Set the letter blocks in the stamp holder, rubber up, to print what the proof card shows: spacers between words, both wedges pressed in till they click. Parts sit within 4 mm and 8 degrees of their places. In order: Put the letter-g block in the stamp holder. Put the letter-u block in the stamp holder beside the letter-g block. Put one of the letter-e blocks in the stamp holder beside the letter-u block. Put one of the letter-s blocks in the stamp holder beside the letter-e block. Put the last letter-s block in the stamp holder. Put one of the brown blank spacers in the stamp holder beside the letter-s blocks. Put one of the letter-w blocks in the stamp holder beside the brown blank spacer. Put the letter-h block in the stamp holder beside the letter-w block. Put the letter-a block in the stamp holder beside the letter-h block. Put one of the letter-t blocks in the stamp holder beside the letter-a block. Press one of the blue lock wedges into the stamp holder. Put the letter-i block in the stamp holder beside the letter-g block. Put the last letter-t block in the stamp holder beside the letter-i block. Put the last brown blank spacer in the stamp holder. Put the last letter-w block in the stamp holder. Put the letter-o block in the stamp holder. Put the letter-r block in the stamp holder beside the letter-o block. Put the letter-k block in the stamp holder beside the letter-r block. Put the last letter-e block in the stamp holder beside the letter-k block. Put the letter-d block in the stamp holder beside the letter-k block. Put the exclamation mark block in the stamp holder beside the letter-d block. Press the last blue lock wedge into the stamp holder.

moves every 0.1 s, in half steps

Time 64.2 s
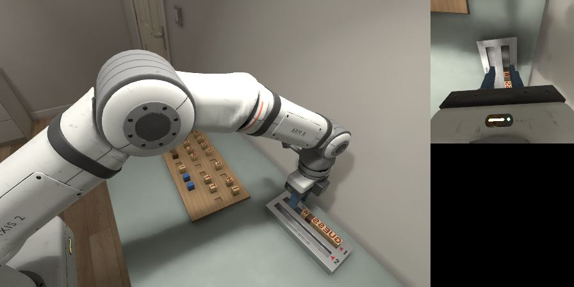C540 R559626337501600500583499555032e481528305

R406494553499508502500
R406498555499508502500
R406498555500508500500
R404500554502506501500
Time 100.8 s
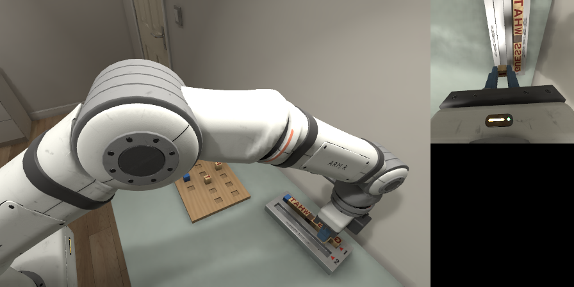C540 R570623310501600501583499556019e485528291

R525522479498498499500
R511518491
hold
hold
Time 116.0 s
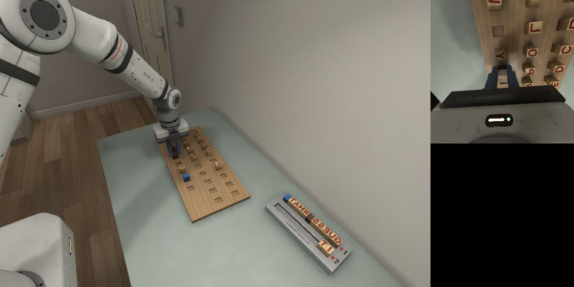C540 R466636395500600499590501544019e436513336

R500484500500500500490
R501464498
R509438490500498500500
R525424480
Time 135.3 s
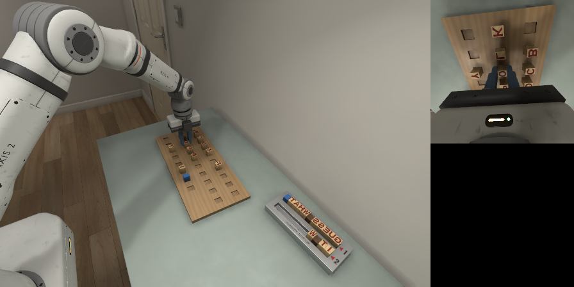C540 R475636410500600499590500544019e440524344

hold
R500496500
R500484500500500500490
R503466499
R509440492500498500500
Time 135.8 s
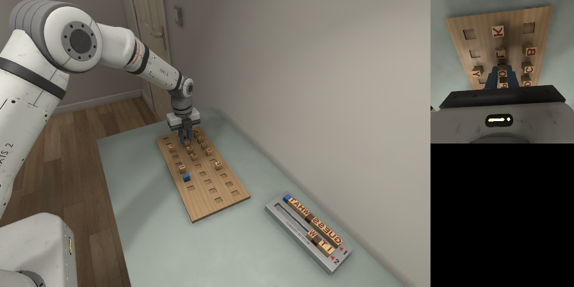C540 R475633410500600499590500544019e440522343

R519426481500496500500
R542436459
R564464436500496500500
R579486422
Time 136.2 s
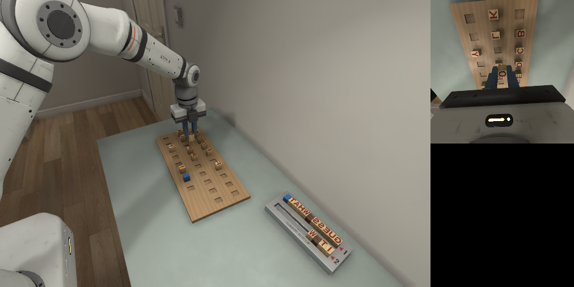C540 R483621403500600500589500546019e441515335

R581496420500496500500
R579498420
R579500420498496499500
R582500418
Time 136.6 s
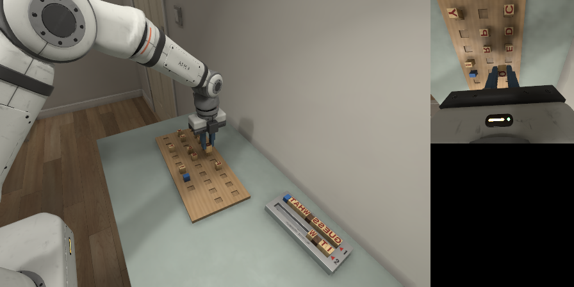C540 R499621386500600500588500548019e449512326

R581500420498496499500
R581500420501496498500
R579500420501496498500
R579500420
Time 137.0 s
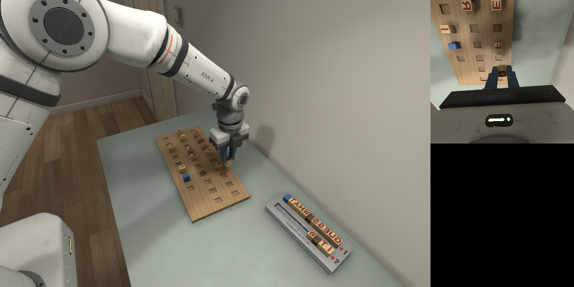C540 R516621370500600500586500550019e456512318

R581498420498496499500
R581500420
R579500420500496500500
R579500420
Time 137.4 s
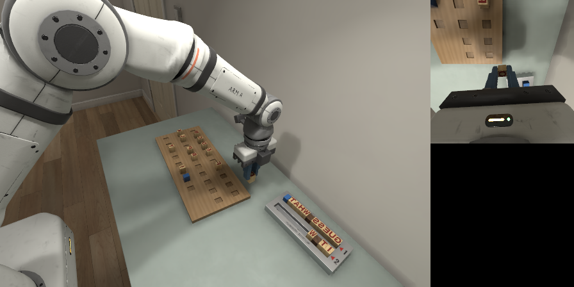C540 R532621353500600500585500552019e465514311

R581498420501496498500
R581500420
R579500420498496499500
R579500420
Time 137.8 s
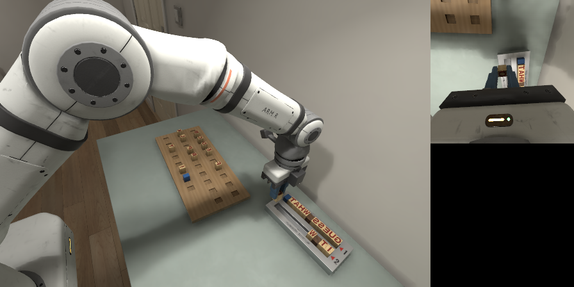C540 R548621337500600500584500554019e473518303

R576504423501496498500
R566510435501496498500
R551518449
R530522470
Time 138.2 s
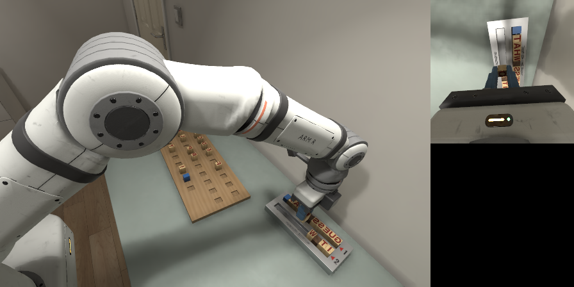C540 R561623323500600500583500556019e481525297

R513522485
R504512495
hold
hold
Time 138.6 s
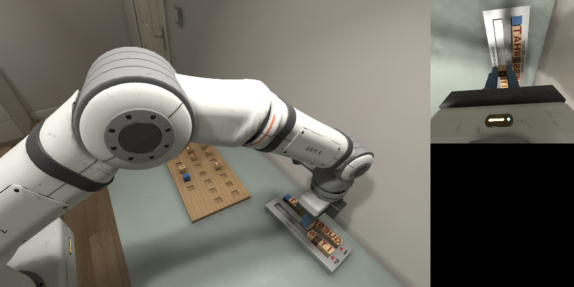C540 R563626321501600500583499556019e483527297

hold
R498512499
R498526499
R498532499
R500526500
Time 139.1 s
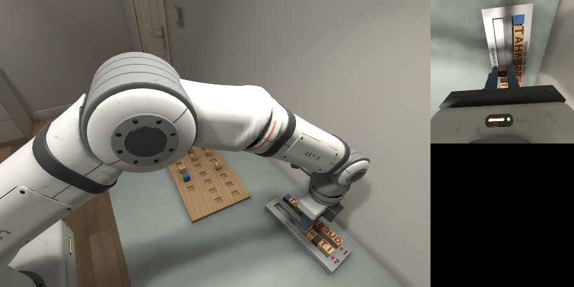C540 R563630321501600500583500556019e484529297

R500522500
R501522498
R501518496
R503512497
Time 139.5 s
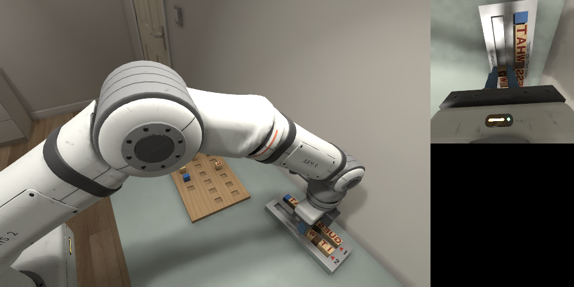C540 R563635321501600500583499556019e485531297

hold
R501502498
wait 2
R500502500500498500510
R500502500500498500504
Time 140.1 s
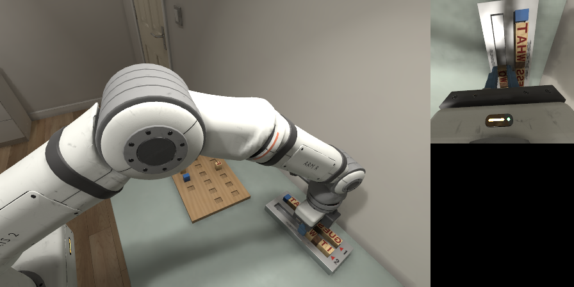C540 R564635321501600500583499556019e485531297

hold
hold
R500488500500500500504
R497468501
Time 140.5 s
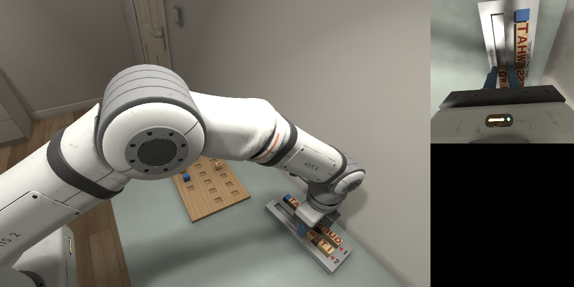C540 R564635321500600500582500557023e485531297

R483452514500502500500
R458450535
R436460558500504500505
R422480570500504500500
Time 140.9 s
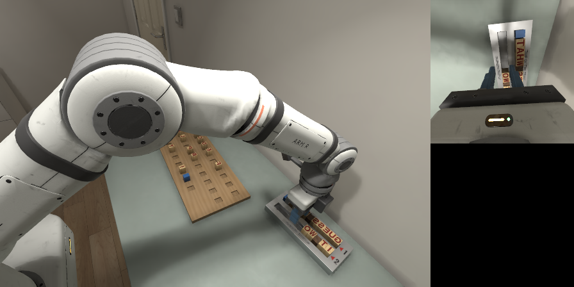C540 R556626327501600500583499556032e479523299

R417494573500504500500
R417500573499504502500
R417500573499504502500
R416500575500504500500
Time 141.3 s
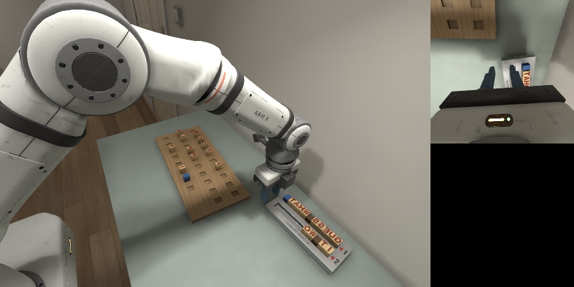C540 R540625342500600500585500553032e470517307

R416498575500504500500
R414498574500504500500
R417500573501504503500
R417500573501504503500
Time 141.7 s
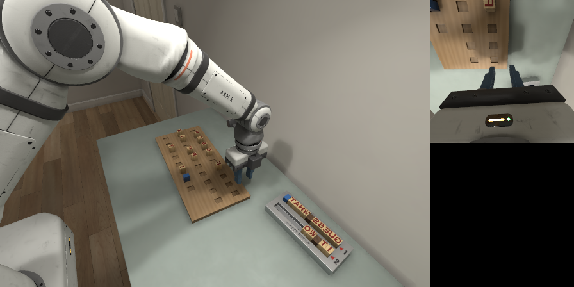C540 R523625357501600499586500551032e461512314

R417500573499504502500
R414498574500504500500
R416498575502504501500
R416500575502504501500
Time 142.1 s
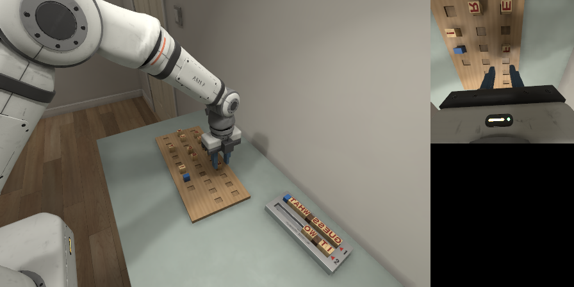C540 R506625373501600500588500548032e453511321

R417502573499504502500
R417502573499504502500
R426506565502506501500
R440516553
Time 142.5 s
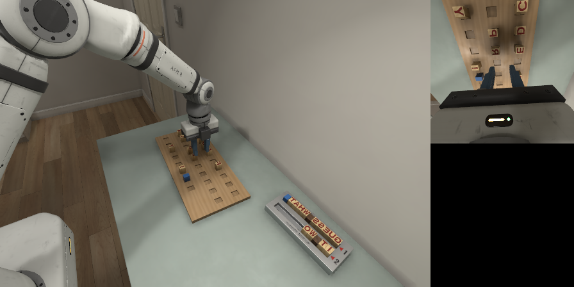C540 R490626387500600499589500545032e445511328

R457522537500504500500
R477522520
R491516508
hold
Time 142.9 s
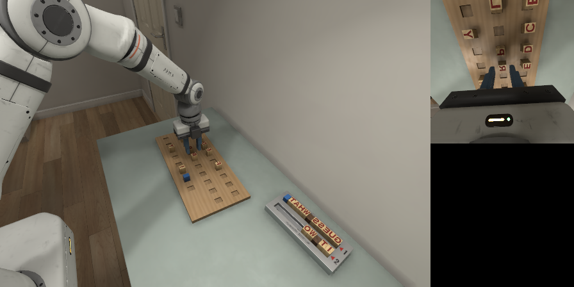C540 R484630392500600499590500544032e443514332

hold
hold
hold
R500514500
R502526501502500501496
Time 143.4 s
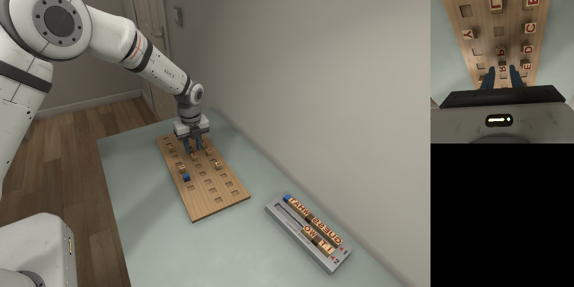C540 R484631393500600499590500544032e443514333

R500532500
R501526498
hold
R500504500
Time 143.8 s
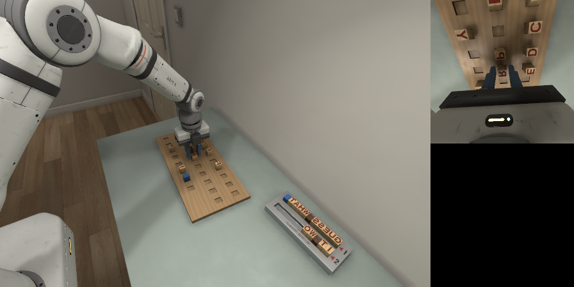C540 R484636392500600500590500544028e445517334

hold
R500500500500500500484
hold
hold
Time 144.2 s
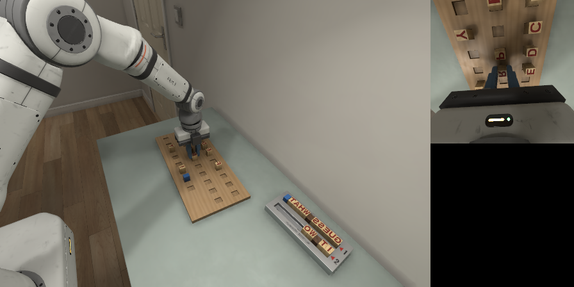C540 R484636393500600500590500544019e445517334

hold
R500490500
R500476500500500500490
R504452495500498500500
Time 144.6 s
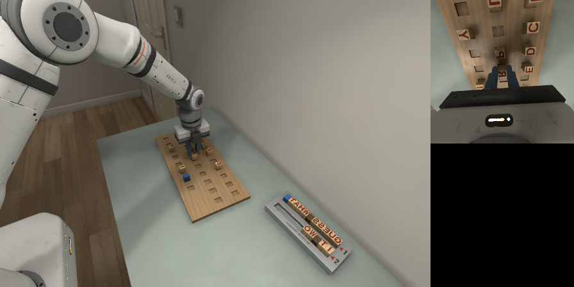C540 R484633392500600500590500544019e444516334

R512430489
R532428470498496499500
R560450449498496499500
R579478432500496500500
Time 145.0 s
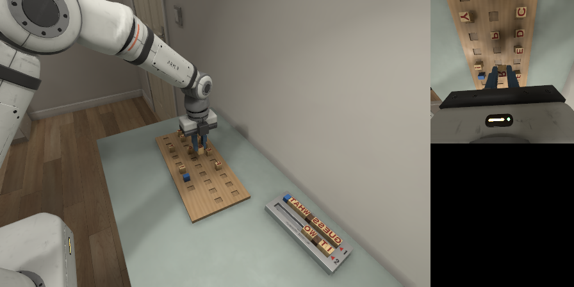C540 R493621385500600500589500546019e444510327

R588494427500496500500
R586498426500496500500
R586500426498496499500
R586500424498496499500
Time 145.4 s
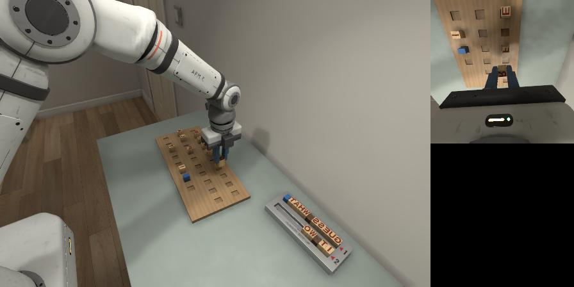C540 R510621370500600500587500549019e452510319

R586500424501496498500
R584498425501496498500
R586500426500496500500
R586500426498496499500
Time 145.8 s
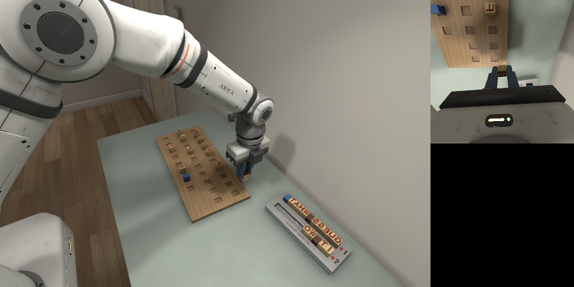C540 R527621354500600500586500551019e461512312

R586500424498496499500
R584498425499494497500
R586500426
R586500426501496498500
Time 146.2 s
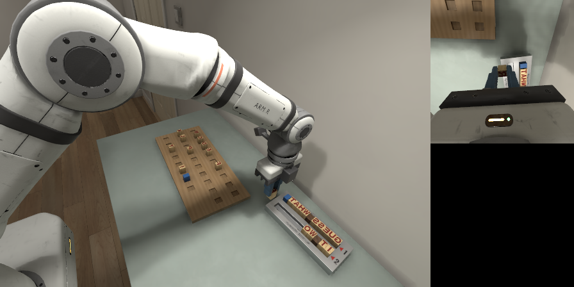C540 R545621339500600500584500554019e470516305

R584502425500496500500
R575506433500496500500
R563516446500496500500
R545522462
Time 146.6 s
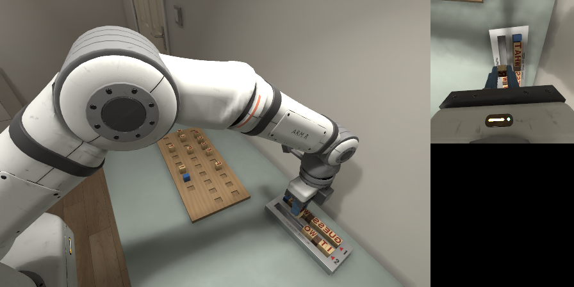C540 R559623326500600500583500556019e479523299

R525522479499498497500
R509516492
R500508500
hold
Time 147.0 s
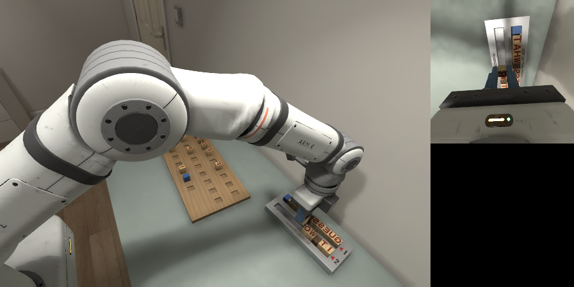C540 R561626325501600500582499557019e481526298

hold
R498512499
R498524499
R500530500
R500526500
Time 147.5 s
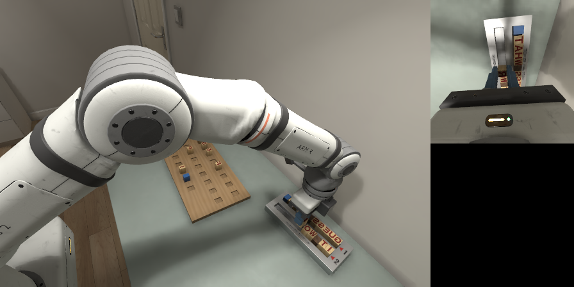C540 R561630325501600500582500557019e482528299

R500524500
R501522498
R503518497
R503512497
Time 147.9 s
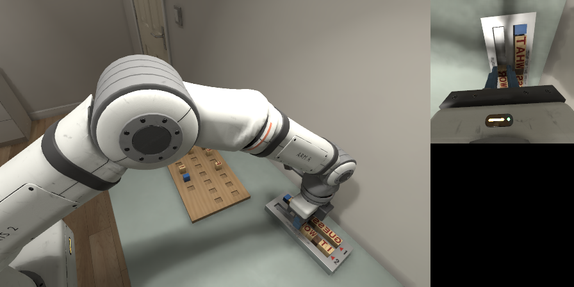C540 R561634324501600500582500557019e484530299

R501506498
hold
hold
R500502500500500500510
R500502500500500500504
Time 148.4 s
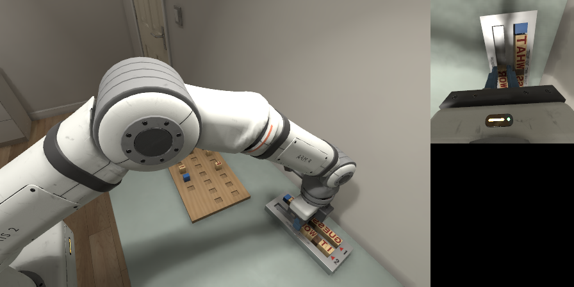C540 R561635324501600500582499557019e484530299

hold
hold
R498486499500500500504
R497464501
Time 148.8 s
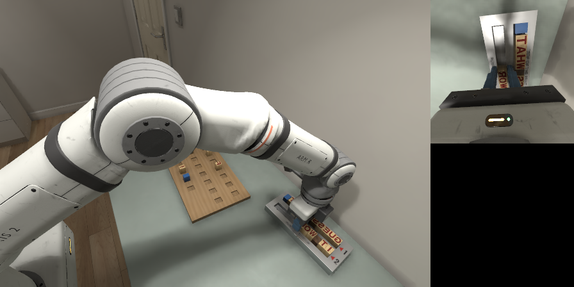C540 R561635324501600500582499557023e484530299

R482450517
R456450547500502500500
R434464572500504500505
R424482583
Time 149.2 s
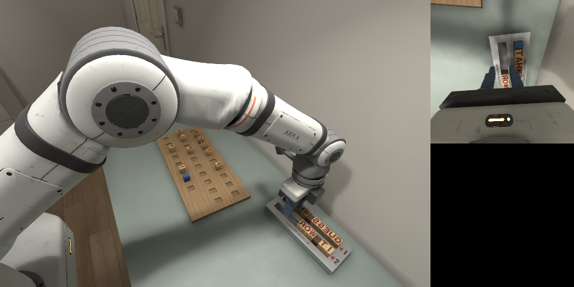C540 R554626332501600500583499556032e477523302

R419496586501504503500
R418500588
R418500588500504500500
R418498588500504500500
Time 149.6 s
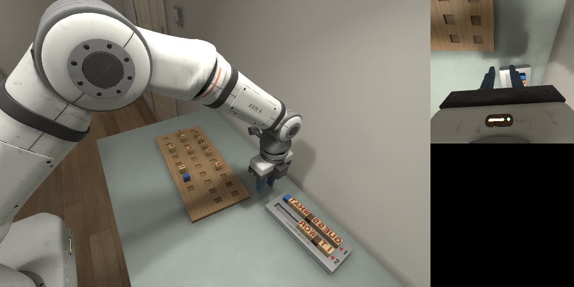C540 R538625350501600500584499554032e469518311

R418498588
R419500586501502503500
R419500586500504500500
R418500588500504500500
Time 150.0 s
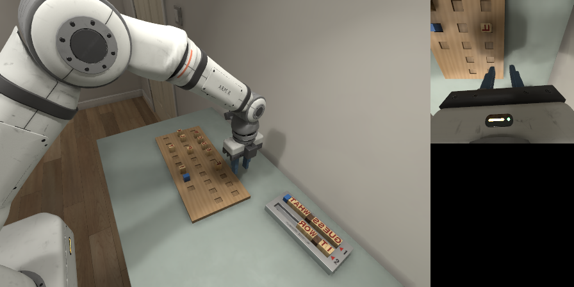C540 R521625368501600499586500552032e461516319

R418498590
R418500588501504503500
R419500586
R419500586502504501500
